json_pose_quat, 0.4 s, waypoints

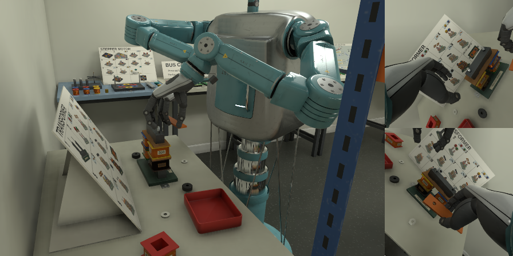R 367 -40 142, 3 0 -100, 99 -10 3, 25, tips 15 26 124, 21 65 125, 4 66 125. L 485 114 199, 1 0 -100, -83 55 -1, 49, tips 15 -17 124, 21 -80 126, 4 -81 126. Base. Camera 875 747 451, -56 -75 -34, -80 59 2
{"right": {"position": [0.367, -0.040, 0.142], "rotation": [0.012, 0.741, 0.671, 0.012], "gripper": 0.025, "thumb": [0.015, 0.026, 0.124], "index": [0.021, 0.065, 0.125], "middle": [0.004, 0.066, 0.125]}, "left": {"position": [0.485, 0.114, 0.199], "rotation": [0.004, -0.473, 0.881, -0.005], "gripper": 0.049, "thumb": [0.015, -0.017, 0.124], "index": [0.021, -0.080, 0.126], "middle": [0.004, -0.081, 0.126]}, "base": [0.000, 0.000, 0.000]}

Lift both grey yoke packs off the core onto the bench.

{"right": {"position": [0.360, -0.081, 0.056], "rotation": [0.012, 0.707, 0.707, 0.011], "gripper": 0.010, "thumb": [0.016, 0.040, 0.120], "index": [0.021, 0.055, 0.122], "middle": [0.004, 0.060, 0.123]}, "left": {"position": [0.470, 0.029, 0.177], "rotation": [0.007, -0.588, 0.809, -0.011], "gripper": 0.040, "thumb": [0.015, -0.020, 0.124], "index": [0.021, -0.074, 0.125], "middle": [0.004, -0.075, 0.125]}}
